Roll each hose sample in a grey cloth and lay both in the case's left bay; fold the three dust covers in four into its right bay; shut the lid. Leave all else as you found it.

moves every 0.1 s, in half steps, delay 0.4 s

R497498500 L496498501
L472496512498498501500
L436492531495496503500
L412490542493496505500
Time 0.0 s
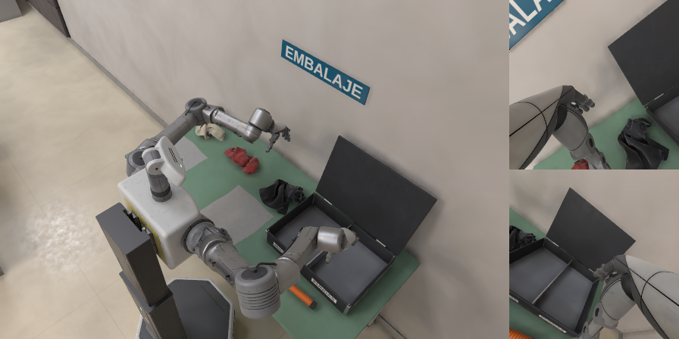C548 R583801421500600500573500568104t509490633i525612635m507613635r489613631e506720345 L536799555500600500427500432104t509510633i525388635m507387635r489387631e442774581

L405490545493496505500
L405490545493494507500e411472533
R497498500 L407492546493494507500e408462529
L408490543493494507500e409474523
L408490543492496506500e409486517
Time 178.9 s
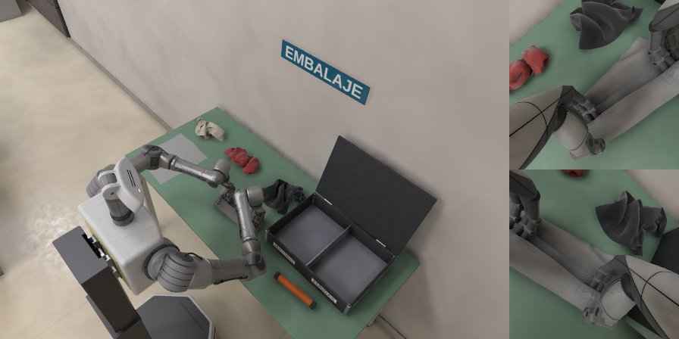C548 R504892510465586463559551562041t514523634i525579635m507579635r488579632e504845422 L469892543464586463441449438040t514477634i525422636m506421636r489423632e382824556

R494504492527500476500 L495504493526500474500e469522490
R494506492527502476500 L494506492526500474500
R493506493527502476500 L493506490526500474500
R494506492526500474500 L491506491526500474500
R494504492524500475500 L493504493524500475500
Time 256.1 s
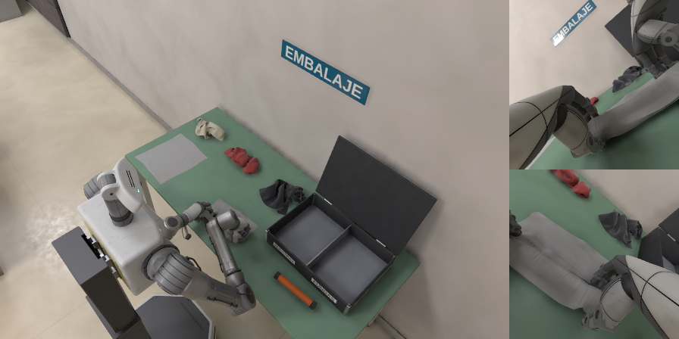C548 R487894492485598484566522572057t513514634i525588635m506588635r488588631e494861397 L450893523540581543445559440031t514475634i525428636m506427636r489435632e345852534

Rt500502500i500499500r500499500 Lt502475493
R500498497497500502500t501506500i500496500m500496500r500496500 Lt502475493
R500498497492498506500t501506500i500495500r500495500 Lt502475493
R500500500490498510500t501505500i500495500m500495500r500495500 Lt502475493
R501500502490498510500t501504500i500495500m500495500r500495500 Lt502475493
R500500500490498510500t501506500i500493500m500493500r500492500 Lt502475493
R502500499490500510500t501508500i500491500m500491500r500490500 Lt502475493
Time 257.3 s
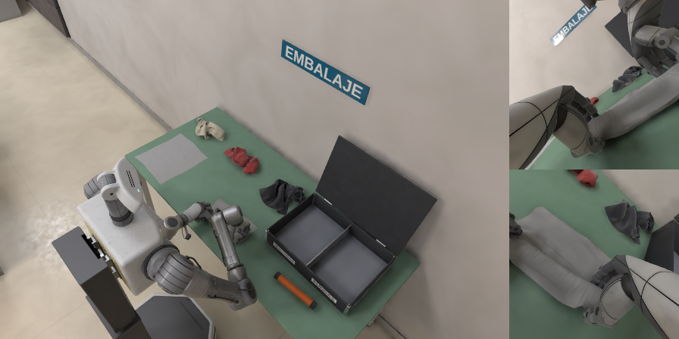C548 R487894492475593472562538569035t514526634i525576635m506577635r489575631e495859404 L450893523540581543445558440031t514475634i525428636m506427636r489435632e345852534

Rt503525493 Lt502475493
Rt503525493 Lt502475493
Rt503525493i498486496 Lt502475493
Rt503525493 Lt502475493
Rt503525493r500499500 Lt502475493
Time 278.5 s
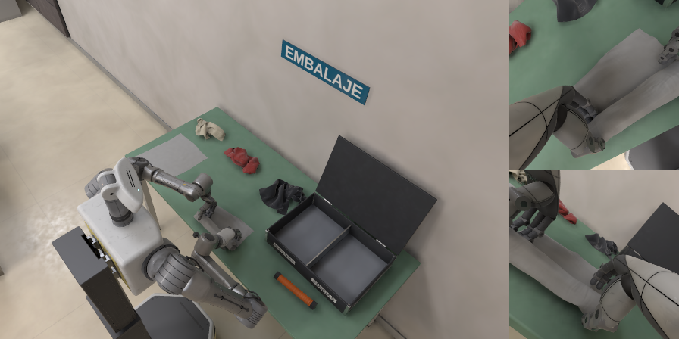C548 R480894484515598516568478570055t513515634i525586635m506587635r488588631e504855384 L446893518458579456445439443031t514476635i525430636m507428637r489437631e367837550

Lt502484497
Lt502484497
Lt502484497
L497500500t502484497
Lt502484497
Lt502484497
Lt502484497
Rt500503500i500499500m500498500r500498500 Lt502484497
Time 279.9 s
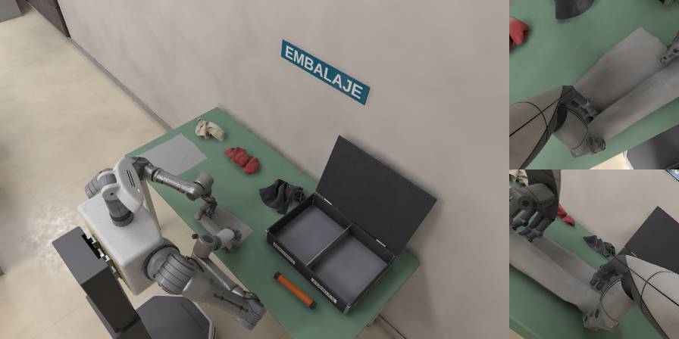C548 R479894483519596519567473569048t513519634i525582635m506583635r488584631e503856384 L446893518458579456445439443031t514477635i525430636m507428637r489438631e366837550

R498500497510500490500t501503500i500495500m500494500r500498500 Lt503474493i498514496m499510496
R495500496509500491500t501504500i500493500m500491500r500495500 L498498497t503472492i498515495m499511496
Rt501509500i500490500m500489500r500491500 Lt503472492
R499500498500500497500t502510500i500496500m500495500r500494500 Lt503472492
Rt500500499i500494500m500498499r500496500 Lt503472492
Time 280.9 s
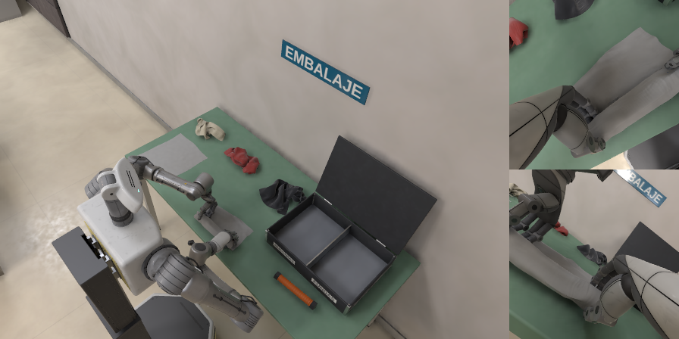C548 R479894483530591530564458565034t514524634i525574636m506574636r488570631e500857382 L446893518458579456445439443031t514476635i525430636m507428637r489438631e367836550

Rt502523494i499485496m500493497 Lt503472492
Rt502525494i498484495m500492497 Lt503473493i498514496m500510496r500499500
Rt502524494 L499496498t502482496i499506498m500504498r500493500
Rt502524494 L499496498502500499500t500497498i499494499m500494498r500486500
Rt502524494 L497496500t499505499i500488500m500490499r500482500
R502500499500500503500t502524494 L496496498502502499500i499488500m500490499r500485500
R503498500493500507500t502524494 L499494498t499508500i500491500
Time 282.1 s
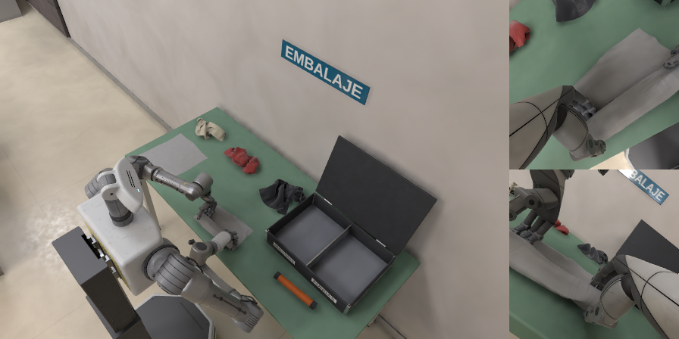C548 R479894484526593526565463566033t514524634i525573636m507573635r488566631e501857382 L446892518458580458444440443048t513481634i525416636m507417635r489418632e366836551

R504496502485500513500t502525494 L498498497512500486500
R504496502485500513500t502525494 L498500497512500489500
R502496503486500515500t502525494r500499500 L498498497512500489500
R502496503486500515500t502525494i498484496 L499498498514500488500
R504496502485500513500t502525494 L499500498512500486500
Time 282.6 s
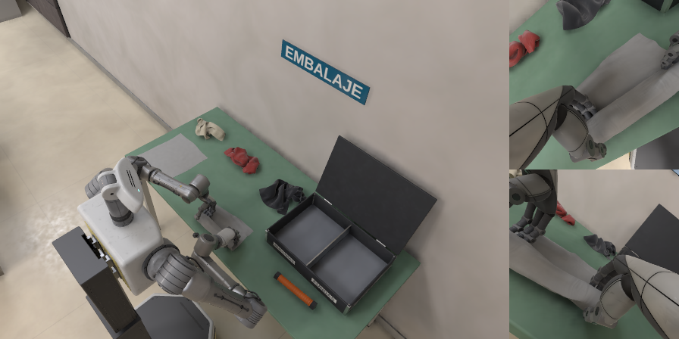C548 R480894484512598514569481570033t514524634i526572636m507573635r488566631e505854386 L446892518465587465439451438055t513485634i525414635m507413635r489413632e363837550

R504496502485500513500t502525494m499492498e515486521 L496500498512500486500
R502496503486500515500t503526493 L496500498514500488500
R505496504486500515500t503526493 L498500497514500488500
R505496504488500514500t503526493m500491497 L499500496512500486500
R504496502485500513500t503526493 L499500496512500486500
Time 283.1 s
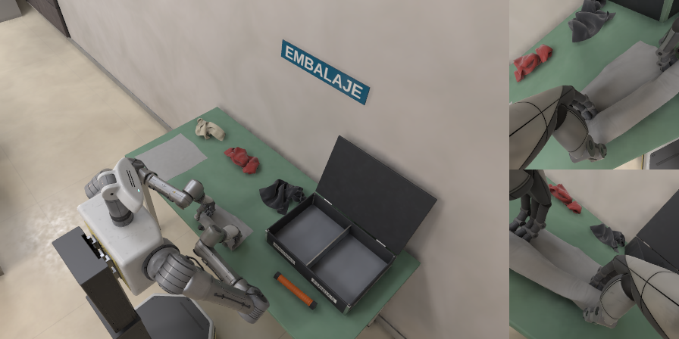C548 R480894485499600499570501571033t514524635i526572636m507573635r488565631e507852391 L446892519476594476434466433055t513485634i525414635m507413635r489413631e358840548

R504496502485500513500t503526493 L498502497514500488500
R504496502486500515500t503526493 L498502497514500488500
R504498502486500515500t503525493r500499500 L498500497512500486500
R502498503486500515500t503525493 L498500497511500487500
R502498503488500514500t503525493 L498500497514500488500
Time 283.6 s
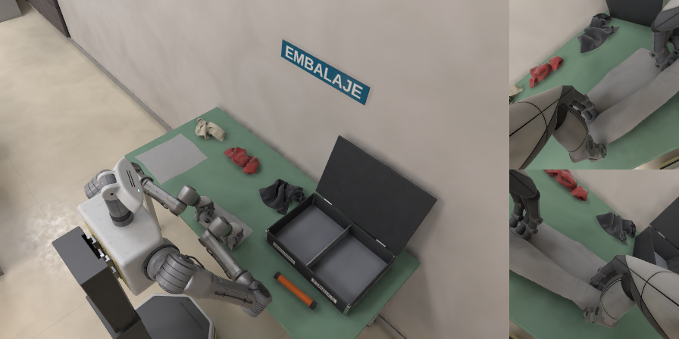C548 R481893485485598485569521570032t514524634i526572636m507573636r488565631e509849396 L446892519488599488431483430055t513485634i525414635m507413635r489413631e354843545

R504498502486500512500t502525493 L498502497514500488500
R504498502485498513500t502525493e509484523 L498502497512500486500e488504494
R504498502486498515500t502525493 L499502498512500486500t500499500
R503498505486500515500t502525493 L497504500514500488500
R502500503486500515500t502525493 L498502497512500489500
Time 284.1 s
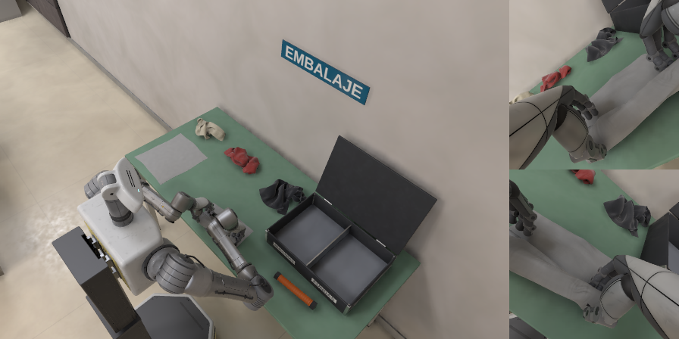C548 R482893486472592473565539566032t514524634i526572636m507573635r488564631e511847400 L447893519500600500430500428056t513486634i525414635m507413635r489413631e350846542

R504500502486500515500t502525493 L498502497512500486500t500498500
R503500500489498513500t502525493 L498502497511500487500
R500498500495498506500t502525493 Lt500498500
Rt502525493
Rt502525493
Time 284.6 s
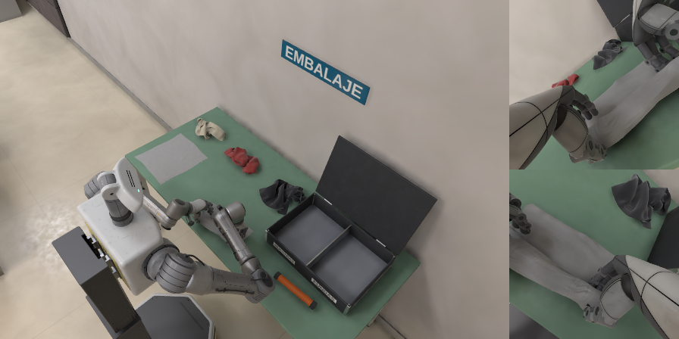C548 R482893487460583460558556559032t514524634i526572636m507573635r488564631e512845406 L447893519511599512431517429056t513486634i525414635m507413635r489413631e346848539

Rt502525493
Rt502525493 L499498498502500499500
Rt502525493
R499500498t502525493
Rt502525493
Rt502525493
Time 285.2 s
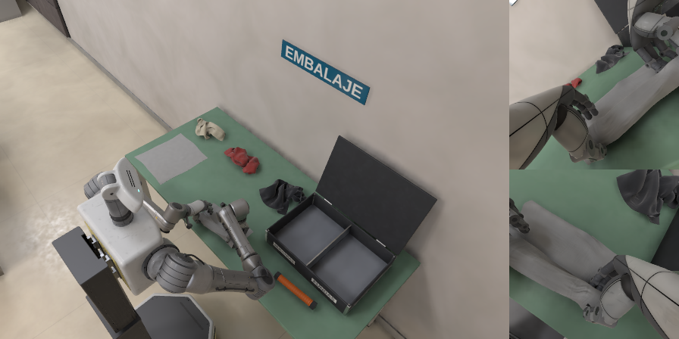C548 R482893487457579457555561556032t514524634i526572636m507573635r488564631e512844407 L447894519515598516432522430055t513485634i525414635m507413635r489413631e345849538

Rt502525493
Rt502525493
Rt502525493 Lt500498500i500501500m500501500r500501500
Rt502525493 L499500498503500498500t501496500i500504500m500504500r500504500
Rt502525493 L499500498508502494500t501495500i500505500m500505500r500505500
Rt502525493 L499500498509502491500i500505500m500505500r500505500
Rt502525493 L499500498510500490500t501495500i500504500m500505500r500505500
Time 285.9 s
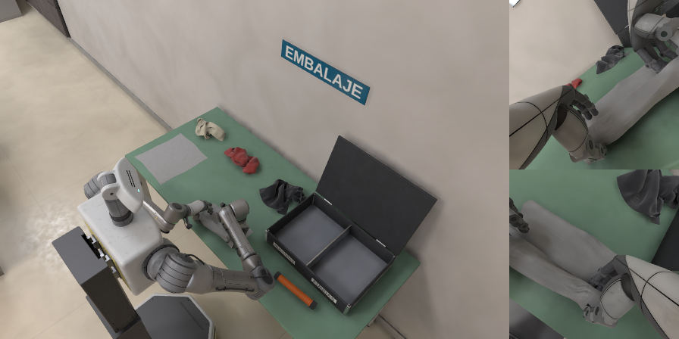C548 R482893487457579457555561556032t514524634i526572636m507573635r488564631e512844407 L447894519516597516432523430055t513485634i525414635m507413635r489413631e345849538

Rt502525493i498483495 L498500497510500490500t501493500i500506500m500507500r500507500
Rt502525493 L498500497510500490500t502490500i500509500m500509500r500509500
Rt502525493 L498500497509500489500t502489500i500511500m500510500r500510500
Rt502525493 L498500497509500489500t502489500i500505500m500505500r500506500
Rt502525493 L498500497t500500499i500506500m500506500r500505500e501500502
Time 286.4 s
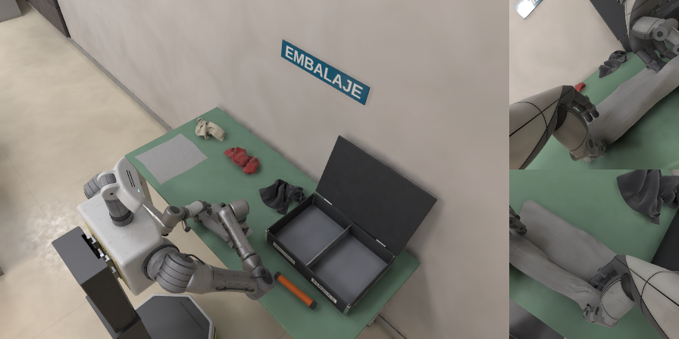C548 R482893487457579457556561556032t514524634i526573636m507573635r488564631e512844407 L447894519523594524434533433042t514480634i525421635m507421635r489421632e343850536

Rt502525493 L499500496503500498500t501492498i499506498m499505498r500505500
Rt502525494 Lt502483496i499511497m499508497r500506500
Rt502525494 Lt503474494i498514496m499508497
Rt503525493 Lt503473493m500509497
Rt503526493m499491498 L500498500t503473493
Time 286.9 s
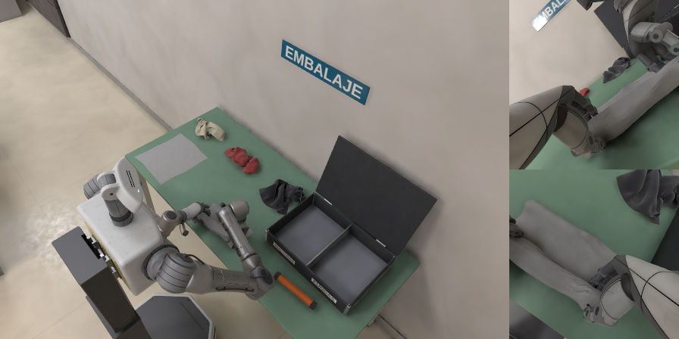C548 R482893487457579457556561556032t514524634i526572636m507573635r488564631e512844408 L447894519529591530436542435033t514478634i525428636m507428637r489432632e341851534

Rt503526493 Lt503473493
Rt503526493 Lt503474494
Rt503526493m500491497r500499500 Lt503474494
Rt502522495i498487496m500494498r500502501 Lt503474493
R498496497t501509498i499497498m500501499r500510501 Lt503473493
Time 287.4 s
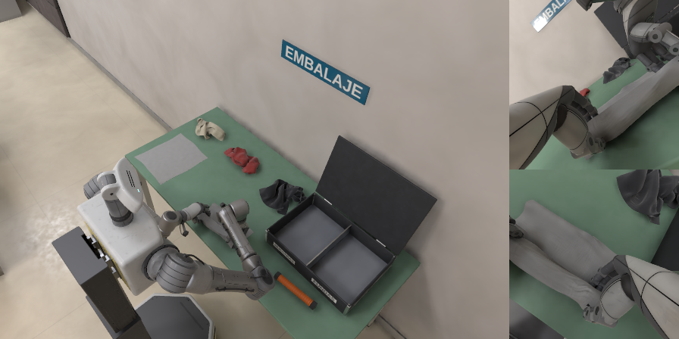C548 R482893487457579457556561556032t514524635i526572636m506573636r488564631e512844408 L447894519529591530436542436033t514477634i525428636m507427636r489436632e341851535

R498494497502500499500t499498499i499508499m500508499r500518500 Lt503473493
Rt499494499i499510499m500510499r500515500 L499498498500500500500t503473493
R498496497t499492500i499509500m500510500r500511499 L502498499495500503500t503473493
R498496497502498499500t500499500i500501500m501500500r500501500 L503496500490500510500t503473493
R498496497502498496500t500499500i500501500m500499500r500502500 L504494502488500514500t503473493
R498496497505500494500t499497500i500503500m500502500r500504500 L504496502486500515500t503473493
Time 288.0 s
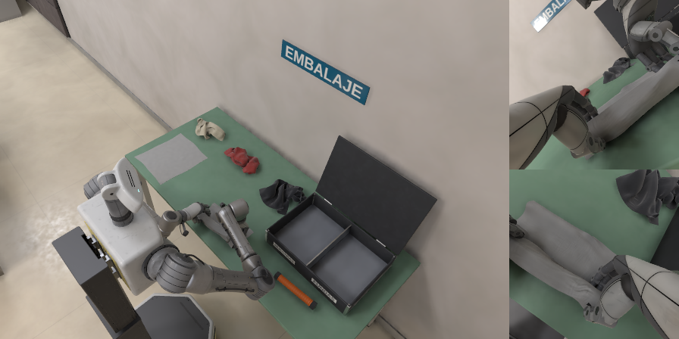C548 R482892487457580457556560557039t514524634i525579635m506579635r488579632e512844407 L447894519529591530436542436033t514476635i525428636m507427636r489436632e341851535

R500496497509500491500t499494500i500505500m500506500r500506500 L504496502485500513500t503473493
R500496497512500489500m500506500 L502494503485500513500t503473493
R499496498514500488500 L502494503486500515500t503473493
R496498498514500488500m500501500 L504496502486498515500t502478495i499513496m499509497e524486520
R498500497512500489500m500499500 L504496502486498515500t502478495i499512496
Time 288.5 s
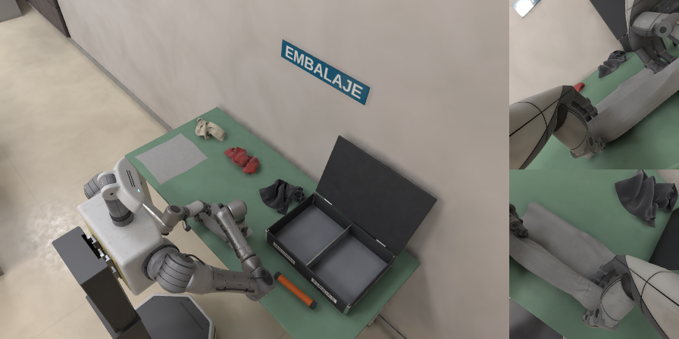C548 R482892487461583460558555560052t513517634i525585636m507585635r488585631e512845406 L447894520519596518432526432033t514476635i525428636m507427636r489436632e344849537

R498500497512500489500 L504496502486500515500t502476494i499513496
R499498498512500486500 L505496504486500515500t503474493i498514496m500510497
R499498498512500486500 L505496504486500515500t503473493
R499500496514500488500 L504494502486500515500t503473493
R499500496514500488500e500502486 L504496502486500515500t503473493i498515496
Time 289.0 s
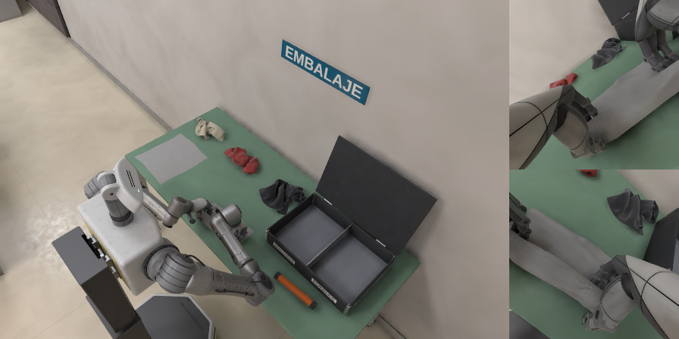C548 R482892487471591471564541565056t513515634i525587635m507587635r488587631e511846402 L448893521505600505430507429032t514477635i525428636m506427636r489436632e349845542

R498500497514500488500 L504496502486500515500t503474493
R499500498514500488500 L504496502486500515500t503474493
R498502497512502486500 L505496504485500513500t503473493
R498500497512500486500 L503496505485500513500t503473493
R496500498514500488500 L503496505488500514500t503473493e523482515
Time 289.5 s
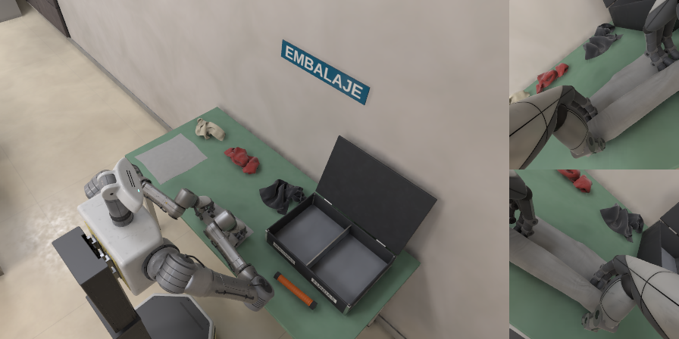C548 R483892487483597483568524570056t513515634i525587635m507587635r488587631e511848397 L448893521491599491430487430032t514476635i525428636m507427637r489436632e355842546

R499500498514500488500 L504498502488500514500t503473493
R500502497512500486500 L504498502486500515500t503473493
R498502497512500489500 L505498504486500515500t503473493
R498502497512500489500 L505498504486500515500t503473493
R498500497512500486500e497504490 L502498503485500513500t502476494i499514496m500510497
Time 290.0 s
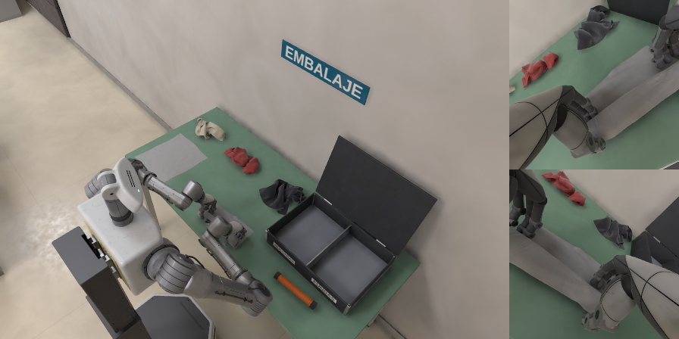C548 R483893488495600495570507571056t513515634i525587635m507587635r488587631e509850394 L449893522478595477433468433032t514476635i525428636m507427637r489436632e360838549

R498502497512500486500 L502498503485500513500t503474493i498515495m500510496
R499502498514500488500 L504498502486500515500t502478495i499513497m500509497
R499502498514500488500 L504500502486500515500t502478495
R498502497514500488500 L504500502488500514500t502482496i499510497m499508497
R498500497509500491500 L502498503491500509500t502485497i499509497m499507497r500501500
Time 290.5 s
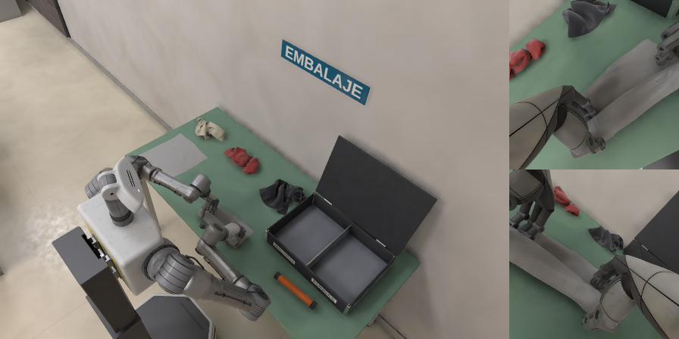C548 R483893488507600507570490571056t513515634i525587635m507587635r488587631e507852390 L450892523465587464439450439032t514476635i525428636m507427637r489436632e366835551

L500498500495500503500t502485497
Lt502484497m500507498
Lt502484497
Rt500501500i500499500m500499500r500499500 Lt502483497i498509498
R499500498505500497500t501504500i500496500m500496500r500496500 Lt502483497i498510498
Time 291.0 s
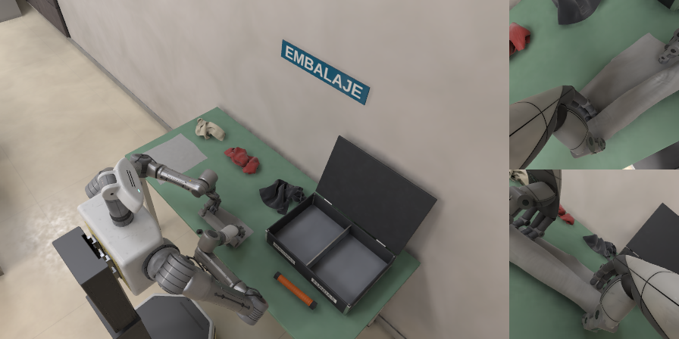C548 R483894488515598515568478570056t513515634i525587635m507587635r488587631e505854387 L450892523457579456444438444032t514477635i526429636m506427636r489436632e370834552

R498500497510500493500t501505500i500495500m500495500r500495500 Lt502482497
R497500495510500490500i500495500m500495500r500495500 Lt502483497
R497500495510500490500t501504500i500495500m500495500r500496500e498502497 Lt502485497i499509498
R495500496510500490500t501507500i500493500m500493500r500494500 Lt502485497
R496500498510500490500t501509500i500491500m500491500r500491500 Lt502485497
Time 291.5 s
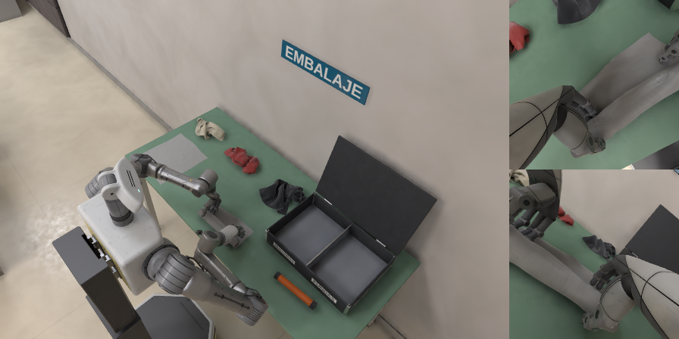C548 R483894488518597519568474569050t513518634i525583636m507584635r488584631e504855386 L451892523457579456444438444032t514476635i525428636m507427636r489437632e370834552

R498500497510502490500t502510501i500490500m500489500r500489500 Lt502484497
R498500497510500490500t502510500i500494500m500495500r500495500 Lt502484497
R498500497507500493500t500499500i500493500m500494500r500495500 Lt502482496i499511497m500508498
Rt501509498i499494498m500495498r500493500 Lt502480496i499512497
Rt502517496i499489497m500492498r500492500 Lt502479495i499513496m500509497
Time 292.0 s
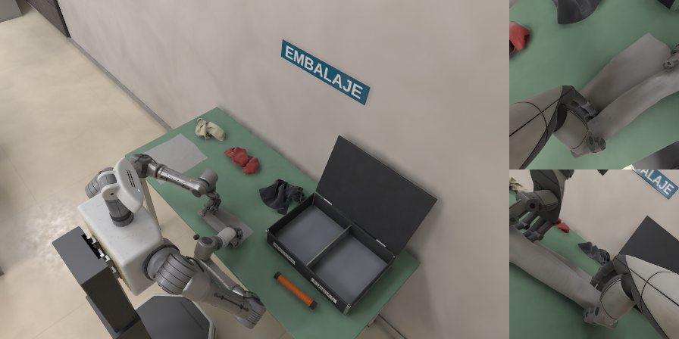C548 R483894488527592528565462565034t514524634i525574636m507574636r488573632e503856384 L451892523457579456445438444032t514476635i525428636m507427636r489437632e370834552

Rt503527493i498486495m500491496 Lt503476494i498514496m499510497
Rt503528493i498485496 Lt503474493i498515495m499510496r500501500
Rt503527493 Lt503472492i498516495m499511496
Rt503527493m499491497 Lt503472492
Rt503527493 Lt503472492
